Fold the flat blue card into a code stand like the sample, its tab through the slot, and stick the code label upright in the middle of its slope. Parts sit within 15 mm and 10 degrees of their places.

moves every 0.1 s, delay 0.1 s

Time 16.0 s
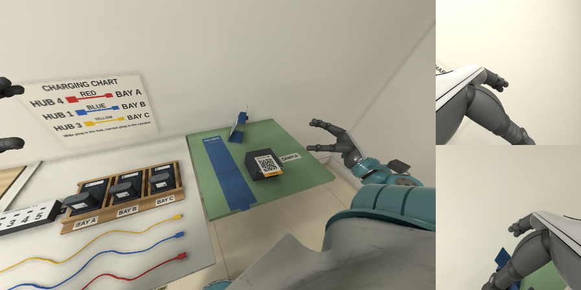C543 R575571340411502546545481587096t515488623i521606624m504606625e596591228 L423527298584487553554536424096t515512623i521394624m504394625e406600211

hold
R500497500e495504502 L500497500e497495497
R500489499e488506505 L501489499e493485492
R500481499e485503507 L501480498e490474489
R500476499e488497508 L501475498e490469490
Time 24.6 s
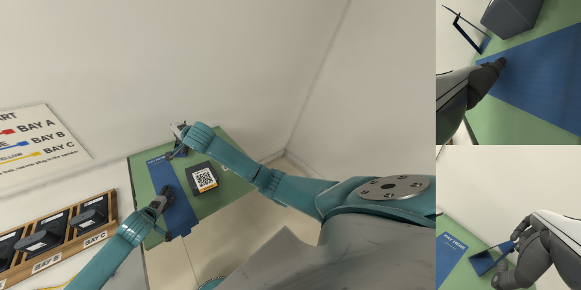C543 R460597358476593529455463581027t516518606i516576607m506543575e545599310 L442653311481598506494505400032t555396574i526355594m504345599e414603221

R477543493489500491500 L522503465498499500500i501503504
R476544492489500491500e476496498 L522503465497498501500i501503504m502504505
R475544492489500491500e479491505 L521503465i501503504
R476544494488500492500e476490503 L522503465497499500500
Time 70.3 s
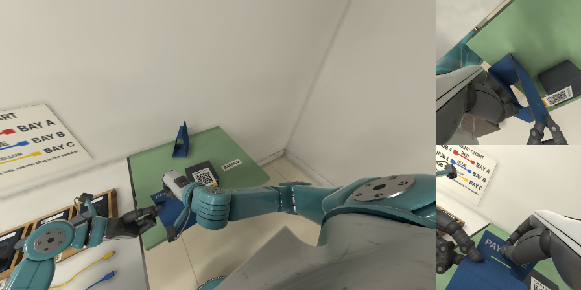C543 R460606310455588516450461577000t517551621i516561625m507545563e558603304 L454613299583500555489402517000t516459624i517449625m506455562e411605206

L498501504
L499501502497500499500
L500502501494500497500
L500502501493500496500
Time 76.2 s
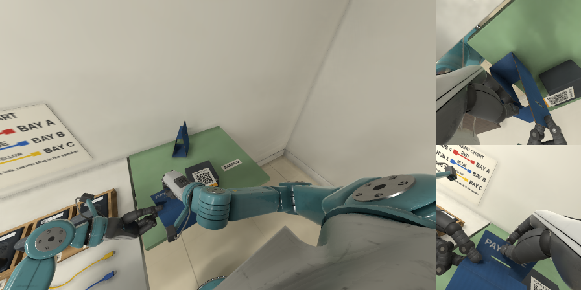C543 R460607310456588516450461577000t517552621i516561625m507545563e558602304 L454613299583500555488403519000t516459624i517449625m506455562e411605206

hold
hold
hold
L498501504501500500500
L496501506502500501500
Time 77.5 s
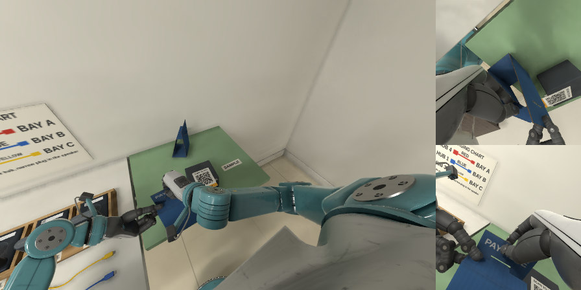C543 R460607310456588516450461577000t517552621i516561625m507545563e558602304 L453614300583500555489402516000t516459624i517449625m506455562e411605207

L499501502498500499500
L500501501495500497500
L500502501493500496500
L500502501494500496500
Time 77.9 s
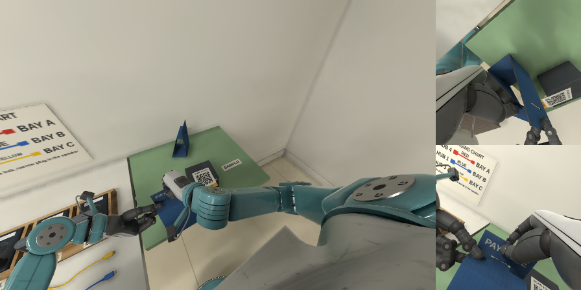C543 R460607310456588516450461577000t517552621i516561625m507545563e558602304 L453614301583500555487403520000t516459624i517449625m506455562e411605208

L500501501499500499500
L500500501505500503500
L499500502507500504500
Rt501515492i504474488 L499500502505500503500
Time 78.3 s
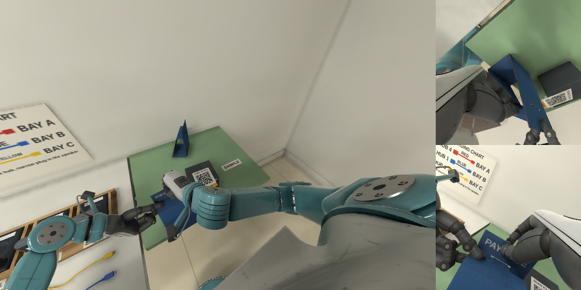C543 R460607310456588516450461577000t517552621i516561625m507545563e558602304 L453614301584500555488403519000t516459624i517449625m506455562e411605209

L499500502503500502500
hold
hold
hold
L499500501501500501500
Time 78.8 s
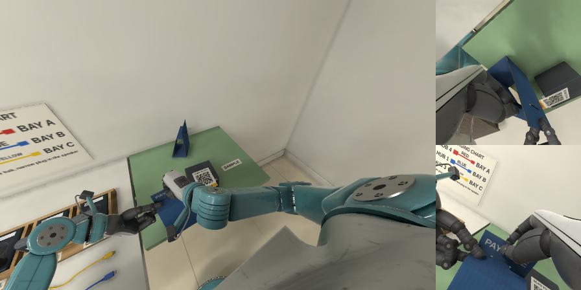C543 R460607310456588516450461577000t517552621i516561625m507545563e558602304 L452614302584500555490402515000t516459624i517449625m506455562e411605208

L499501503502500501500
L498501503503500502500
L498501503503500502500
L498501503503499501500
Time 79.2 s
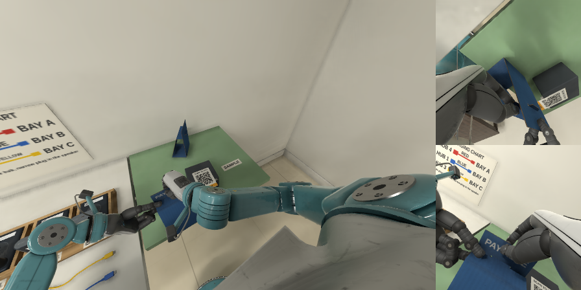C543 R460607310456588516450461577000t517552621i516561625m507545563e558602304 L452614302584500555492401512000t516459624i517449625m506455562e411605208

L498501503502499501500
L499501502501500501500
hold
hold
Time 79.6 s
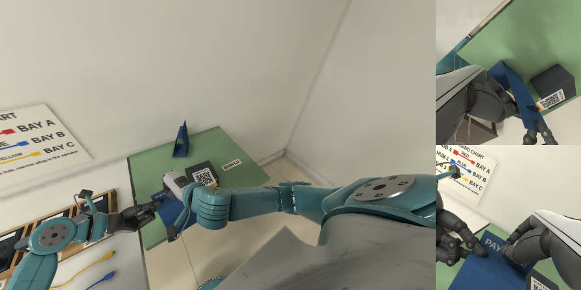C543 R460607310456588516450461577000t517552621i516561625m507545563e558603304 L451614303583500555494401509000t516459624i517449625m506455562e411605208

R500502500499500499500t501512494i503480492
R500501500t500504498i501493498
R500500500t500499500i500501500e499497504
Rt500499500i500501500
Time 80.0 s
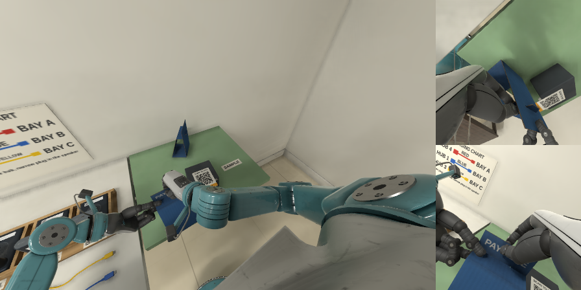C543 R460606310456588515449462577000t517551622i516562625m507545563e558602304 L451614303583500555494401510000t516459624i517449625m506455562e411605208

R500500500t500498500i500501500
R499498501t500498500i500501500
R498488502t500491501i500505500m500500502
R497479505t499476502i500513500m500499506
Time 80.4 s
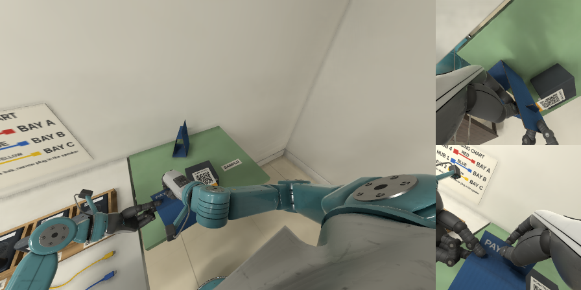C543 R459606310456589515449462577000t517548622i516564625m507545563e558602305 L451614303583500555494401510000t516459624i517449625m506455562e411605208

R496478507497502502500t499476502i500511500m500500506
R495482508494504504500i499506500m500500506
R497488508491507506500t499492501i499500500m500500506
R500494507488509508500i499497500
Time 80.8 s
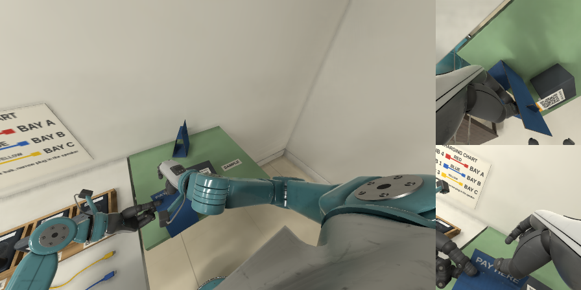C543 R458597313453588512454465581020t516525624i515575625m507544570e553601307 L451614303583500555494401510000t516459624i517449625m506455562e411605208

R502497507487510509500t500498500i500496500
R503497507487511509500t500499500
R502497508487511509500e501505492
R502498508487510509500e502505493
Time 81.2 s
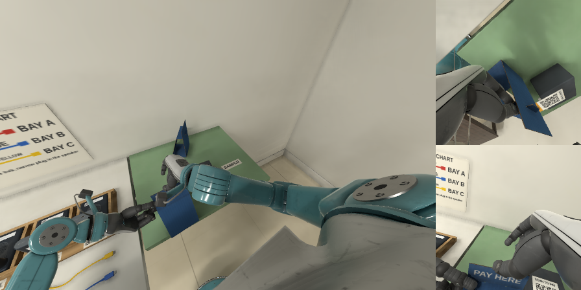C543 R458595315443582503471477593020t515522624i515571625m507544574e552603304 L451614303583500555494401510000t516459624i517449625m506455562e411605208

R503497509487510510500e502506491
R504497509487510510500e501507490
R504497508487510509500e500506490
R504497508486510509500
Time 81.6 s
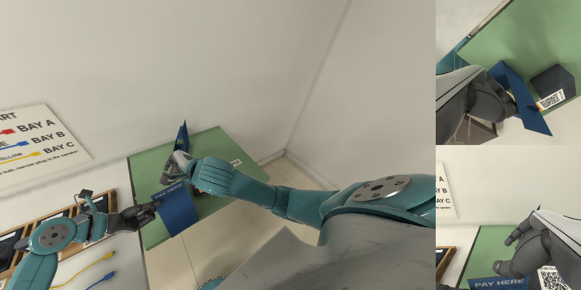C543 R459593319432573497487492599021t515522624i515571625m507544574e553605300 L451614303583500555494401510000t516459624i517449625m506455562e411605208

R504497509486511509500
R505497510487511509500
R505496510487510509500
R506496510487510509500
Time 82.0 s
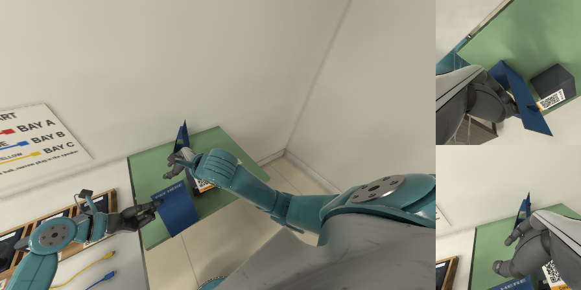C543 R461592323422563494502512599021t515522624i515571625m507544574e552608295 L451614303583500555494401510000t516459624i517449625m506455562e411605208

R506496510487510509500
R507497511487510509500
R508499511487510509500e499504491 Lt507472486
R510503510487511509500e502504488
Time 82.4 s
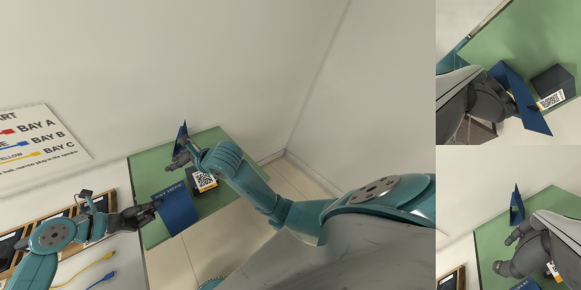C543 R463590327414550495513532594021t515522624i515571625m507544574e551610291 L451614303583500555494401510000t516459624i517449625m506455562e411605208

R513511508487511509500
R516519506487510509500 L500500500
R520526503487510509500
R523530500487511509500
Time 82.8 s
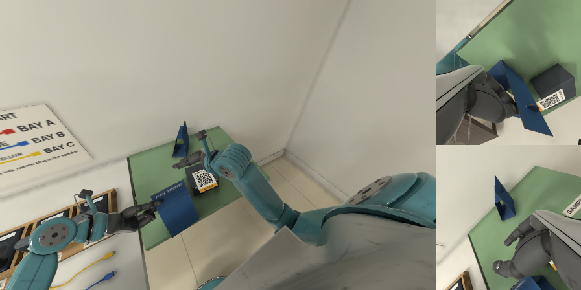C543 R469595330407538500521551583021t515522624i515571625m507544574e554613283 L451614303583500555494401510000t516459624i517449625m506455562e411605208

R524530497487511509500
R523528496487510509500e527499467
R523526495487510509500e530496474
R523524494486510509500e527494474
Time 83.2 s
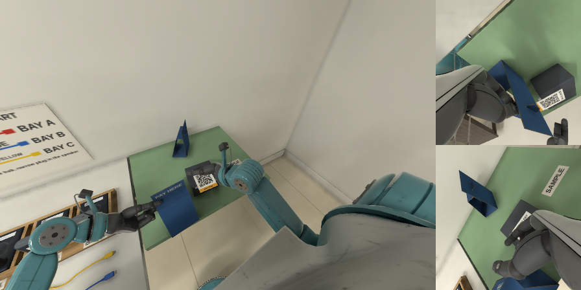C543 R479607330404526508524569568021t515522624i515571625m507544574e564614268 L451614303583500555494401510000t516459624i517449625m506455562e411605208

R522520493486510509500e519494470
R521518493487510509500e515494470
R520516493487511509500e516493474
R519515492487511509500e519491480
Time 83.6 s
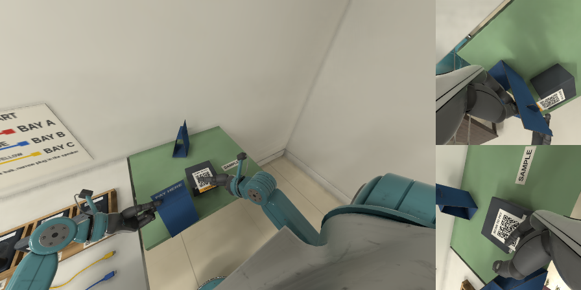C543 R488615327403515518522584549021t515522624i515571625m507544574e573612256 L451614303583500555494401510000t516459624i517449625m506455562e411605208

R517512492487510509500e515491480
R516511492487510509500e510492479
R515509493486510509500e510491482
R515509493486510509500e513490486
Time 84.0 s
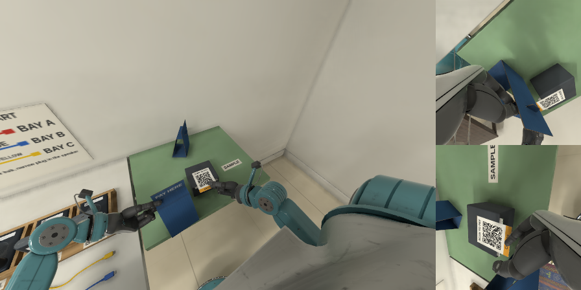C543 R495619324405507531516594529021t515522624i515571625m507544574e580608247 L451614303583500555494401510000t516459624i517449625m506455562e411605208

R514508493487510509500e510491485
R512507493487510509500
R509506494487509509500
R505508496489508508500
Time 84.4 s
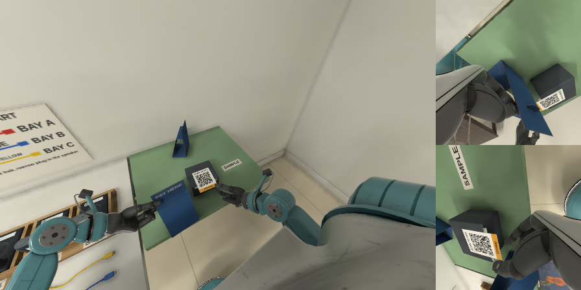C543 R501622322410501544505600508021t515522624i515571625m507544574e583604240 L451614303583500555494401510000t516459624i517449625m506455562e411605208

R498515501494505504500
R493519504498502501500
R494513504
R497505501
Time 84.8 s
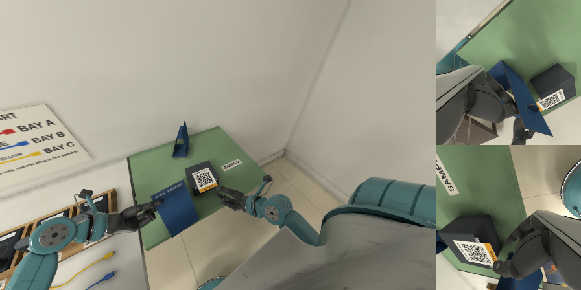C543 R500628322413500549500600500021t515522624i515571625m507544574e580605237 L451614303583500555494401510000t516459624i517449625m506455562e411605208

hold
hold
hold
R494500504t500505500i500496500 Lt503485494i502513494
R487500507 Lt500499500i500501500
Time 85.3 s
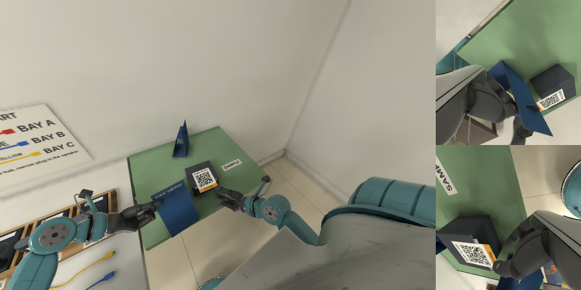C543 R500629322413500549500600500021t515522624i515571625m507544574e579605237 L451614303583500555494401510000t516459624i517449625m506455562e411605208

R484500509 Lt500501500i500499500
R485499508t500504500i500496500 Lt501501500i500499500
R487500507t500504500i500496500 Lt501501499i500498499
R489500506t500504500 Lt501502500i500497500
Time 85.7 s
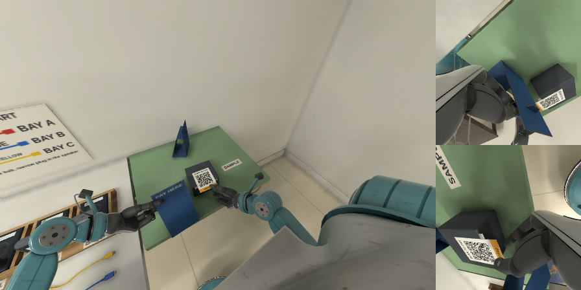C543 R494628326413500549500600500013t515527624i515567625m507544574e574609241 L451614303583500555494401510000t515461625i517447626m506455562e411605208

R493500504t500504500i500496500 Lt501509500i499490500m500501504
Rt500504500i500496500 Lt500512500i499488500
Rt499504500i500496500 Lt500508500i499491500m500501508
Rt499504500i500496500 L499500499t499504500m500500504
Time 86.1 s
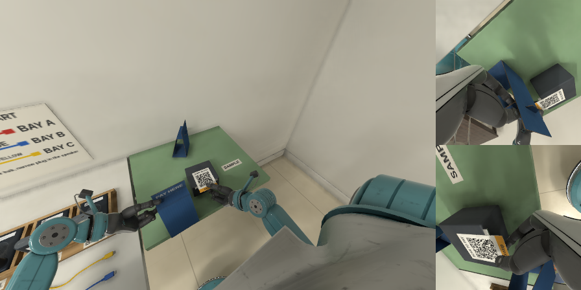C543 R491629327413500549500600500006t516532624i515562625m507544574e570610243 L451614303583500555494401510006t516468625i516439625m506456565e411605208

Rt500504500i501496500 L493500495
Rt500504500i500496500 L486500491m500500502
Rt500504500i500496500 L483500488501500501500
Rt500504500i500496500 L485500488503501502500m500500502
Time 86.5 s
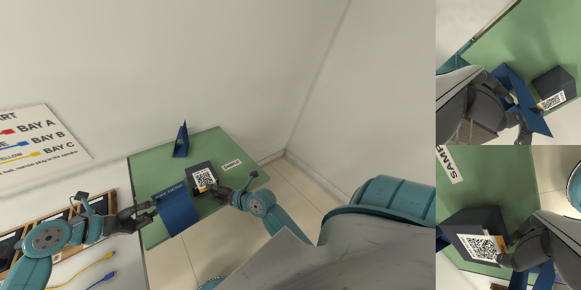C543 R491629327413500549500600500000t515537624i516558625m507544574e570610242 L448615301583500555494401510012t515472624i516435625m506456569e410605206

Rt500504500i501495500 L491501492507501506500m500500502
Rt500504500i501495500 L497502496511502510500m500500502
Rt500503499i500497499 L501503498513502513500m500500502
Rt501508497i501492497m500500498 L502503497513502513500m500500502
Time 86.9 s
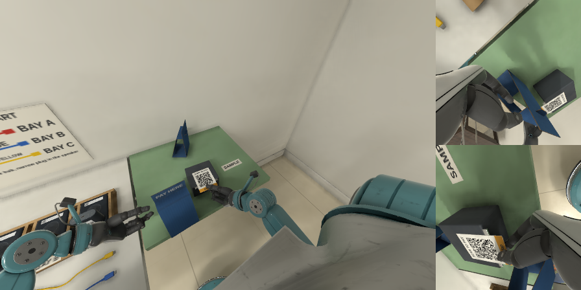C543 R491629327413500549500600500000t515540625i516554626m507544574e570610243 L444615298584502554502400500012t515472625i516435625m507457572e408604200

Rt501512495i502487494m500500497 L501503497513503513500
Rt502514495i502490495 L501503498513503513500
Rm500500497 L502503498513502513500
Rm500500497 L502503497513502512500
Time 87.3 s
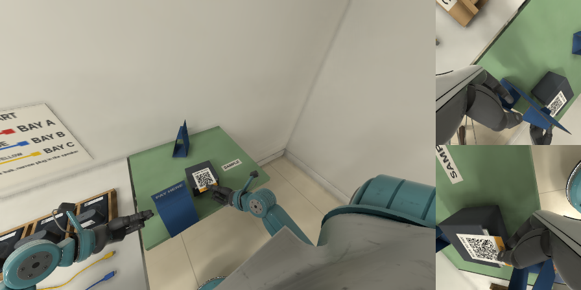C543 R491629327413500549500600500000t515540624i517550625m507544571e570610243 L445617297585508552521404481012t515472625i516435625m507457574e409604195

Ri502489495m500500497 L502503497513502512500
Rt501511496m500500497 L502503497513502513500
L502503497513502513500
Rm500500497 L502503498513502513500
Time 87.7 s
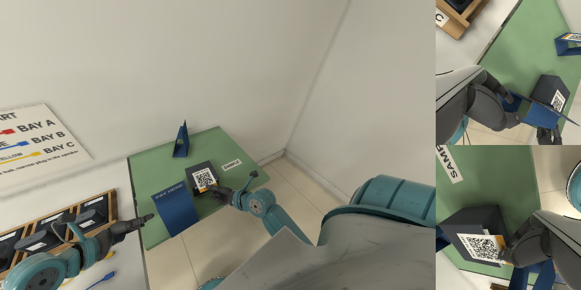C543 R491629327413500549500600500000t515542624i517553625m507544568e570610243 L446618295585514551537415462012t515472625i516435625m507457574e410605189

L502504498513502513500
Rm500500497 L502504497513503513500
L502503497513503512500
L502503497513502512500
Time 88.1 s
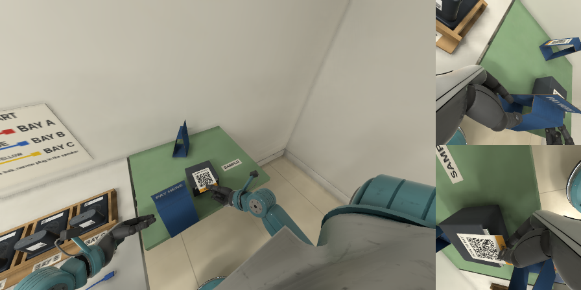C543 R491629327413500549500600500000t515542624i517553625m507544565e570610243 L446620294583521551550432446012t515472625i516435625m507457574e412605184

Rm500501499 L502503497513502512500
L502503497513502513500
L502503497513502513500
L502503497512502512500
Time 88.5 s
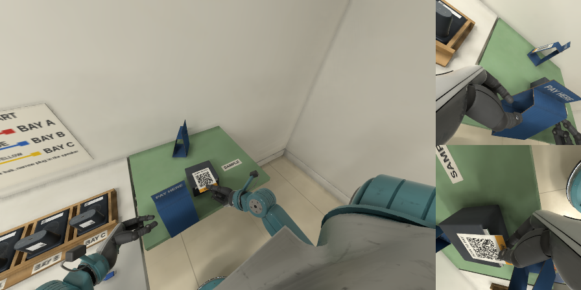C543 R491629327413500549500600500000t515542624i517553625m507545563e570610243 L447621293581526553558454433012t515472625i516435625m507457574e414605179

L501502498508501507500
hold
hold
hold
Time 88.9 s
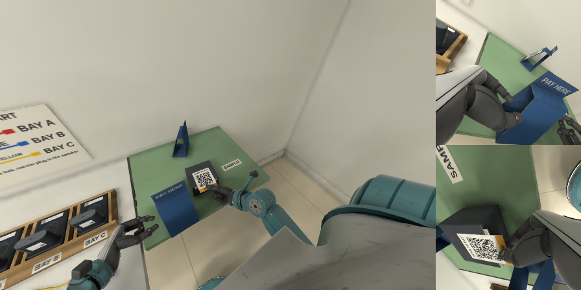C543 R491629327413500549500600500000t515542624i517553625m507545563e570610243 L448622292579528555561469427012t515472625i516435625m507457574e415605176

R501494499e503500502
R502488497
R506485488
R512487478 L500500500
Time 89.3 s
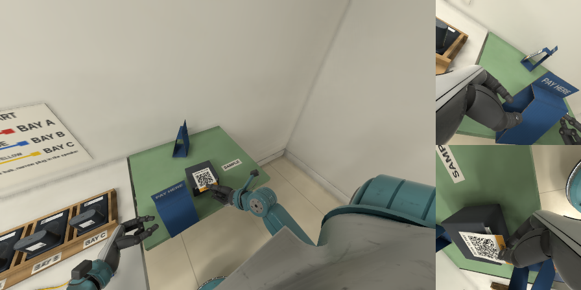C543 R491626327413500549500600500000t515542624i517552625m507545563e571610243 L448622292579528555561469427012t515472625i516435625m507457574e416605176

R518494473502500501500
R523500473505499503500
R527499476509497506500e549466480
R527495480513496508500e559460495
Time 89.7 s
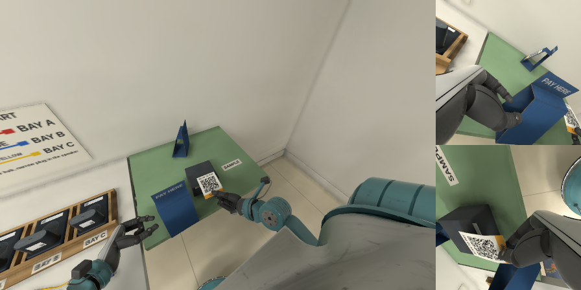C543 R498623317413498549499600503000t515542624i517552625m507545563e579603232 L447622293579528555561469427012t515472625i516435625m507457574e415605176

R523497483515496509500e558460510
R517504483515497509500e551466524
R504509479514498507500
R489510473512498506500
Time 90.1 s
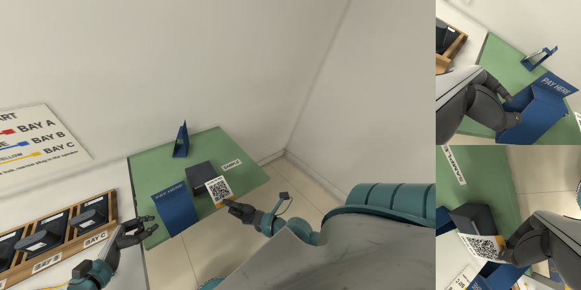C543 R507622308412478541486597522000t515542624i517552625m507545563e602588235 L447622293579528555561469427012t515472625i516435625m507457574e415605176

R475510467511498506500
R467510466509498506500
R464509468508498505500
R464508472507497504500
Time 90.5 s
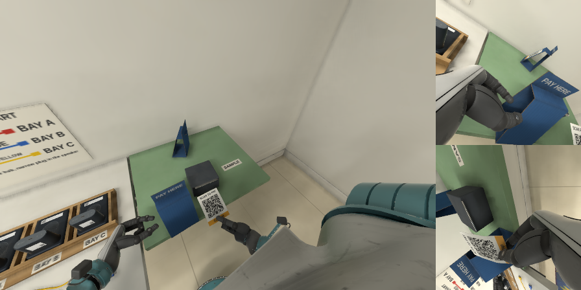C543 R499626295413465535478590537000t515542624i517552625m507545563e602590238 L447622293579528555561469427012t515472625i516435625m507457574e415605176

R467506478505498502500
R469505485
R472504490
R476503492
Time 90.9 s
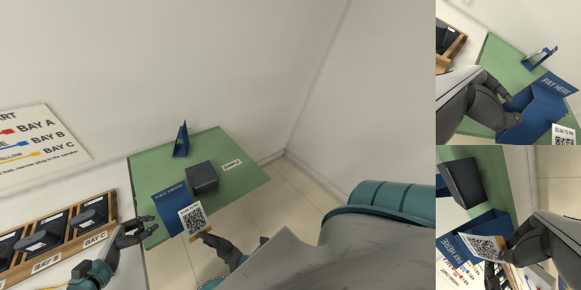C543 R485628286414459530474586543000t515542624i517552625m507545563e591597234 L447622293579528555561469428012t515472625i516435625m507457574e415605176

R486502496
R495501499
hold
hold
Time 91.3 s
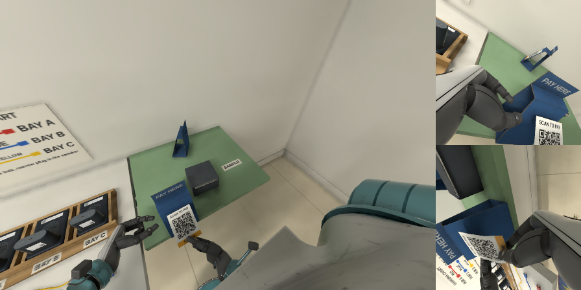C543 R478629284414459530474587543000t515542624i517552625m507545563e585600232 L447622293579528555561469427012t515472625i516435625m507457574e415605176

hold
R496501505499498501500
R493502510498496503500
R492505512498496503500
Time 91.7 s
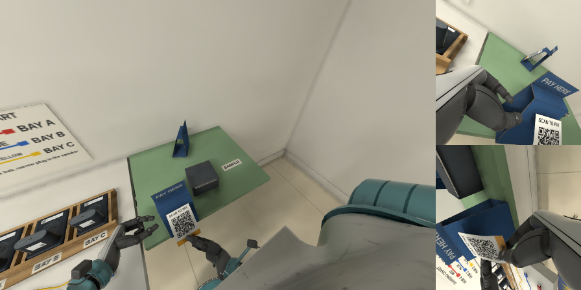C543 R477629285414458529472587541000t515542624i517552625m507545563e585600233 L447622293579528555561469427012t515472625i516435625m507457574e415605176

R493510511
R493512510500499500500
R493512509
R494511510t503511496
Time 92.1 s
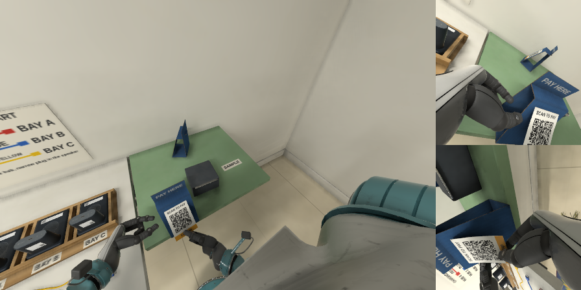C543 R474633289414457527469586539000t515542624i517552625m507545563e584605242 L447622293579528555561469428012t515472625i516435625m507457574e415605176

R495510509 L501500501
R496506506 L507501506500501500500
L513501511500502501500
L516501512
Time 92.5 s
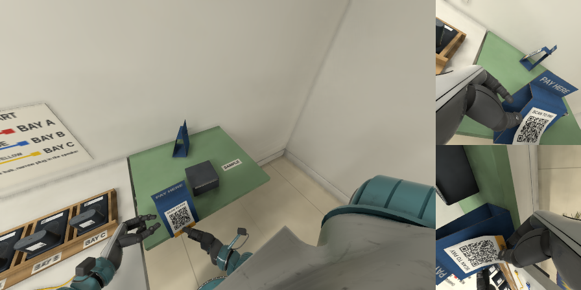C543 R472637292414457527469586540000t515542624i517552625m507545563e581607246 L449622294579528554561469427012t515472625i516435625m507457574e416605177

L516500510
L515500509
L513500509
hold
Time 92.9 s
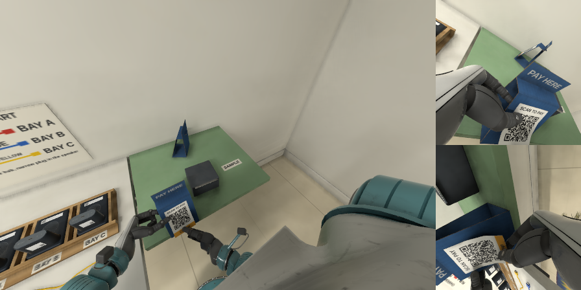C543 R472637292414457527469587539000t515542624i517552625m507545563e581607246 L456622298580529553560469426012t515472625i516435625m507457574e422609182

L503500502
hold
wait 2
Lt500494500i500504500
hold
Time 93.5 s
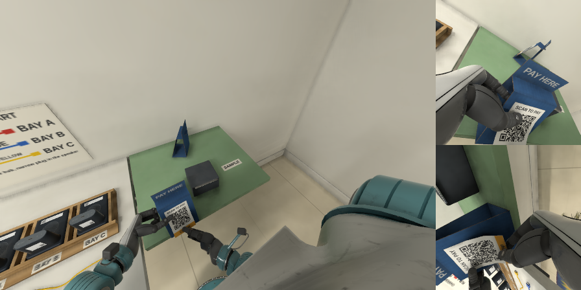C543 R472637292414457527469587539000t515542624i517552625m507545563e581607246 L457622299580529553560469426012t515472625i516435625m507457574e424610184

Li500504500
Lt500495500i500505500
Lt500495500
Lt500500499i500505500
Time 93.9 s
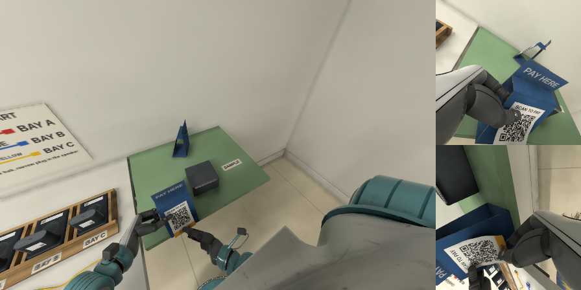C543 R472637292414457527469587539000t515542624i517552625m507545563e581607246 L457622299580529553560469426004t515467625i516439625m507457574e424610184

Lt500501499i501505500
L499500500i501505500
Li501505500
Lt500498500i500503499
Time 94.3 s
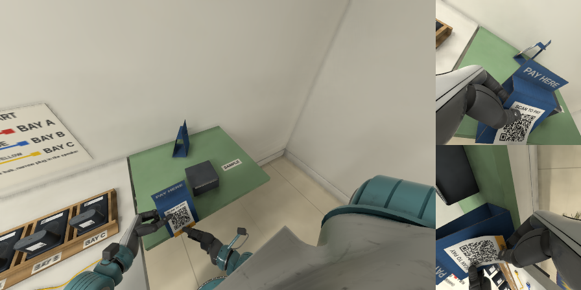C543 R472637292414457527469587539000t515542624i517552625m507545563e581607246 L457622299580529553560469426001t515466624i516445626m507457574e424610184

Lt501488497i502511496m500500498
Lt502478493i503519491m500500497
Lt503473488i505524487m500500497
Lm500500497
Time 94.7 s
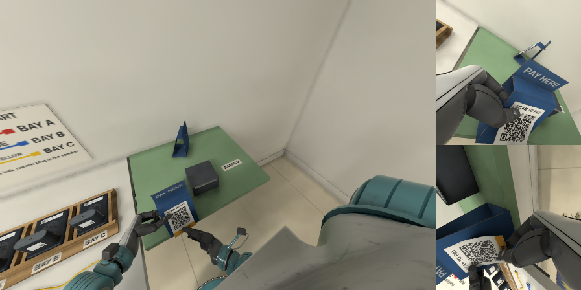C543 R472637292414457527469587539000t515542624i517552625m507545563e581607246 L457622299580529553560469426000t515463624i518451624m507456572e424610184

Lt503475489i504523487m500500497
Lm500500497
Lm500500497
Lm500500497
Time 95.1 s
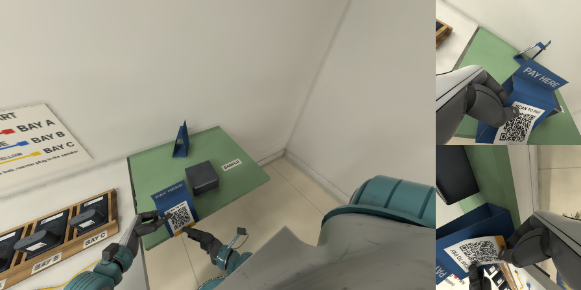C543 R472636293414457527469587539000t515542624i517552625m507545563e581607246 L457622299580529553560469426000t515462623i517451624m507456568e424610184

hold
Lm500500497
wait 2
Rt501506498i501494498 Lm500499498
Rt499500500i500499500
Rt500499500i500501500
